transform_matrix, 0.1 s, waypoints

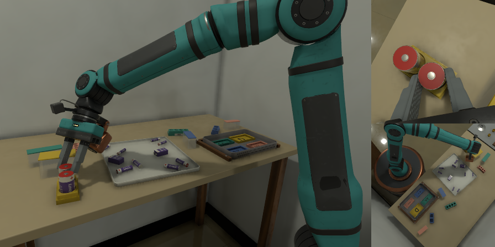R 387 599 60, -40 35 -85, 66 76 0, 33. Camera -243 541 367, 88 -37 -29, -37 -93 6
matrix: -0.640 0.655 -0.401 0.387 0.555 0.755 0.348 0.599 0.531 0.000 -0.847 0.060; gripper: 0.033

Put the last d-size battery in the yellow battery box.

matrix: -0.640 0.662 -0.390 0.387 0.564 0.749 0.347 0.599 0.522 0.002 -0.853 0.060; gripper: 0.043
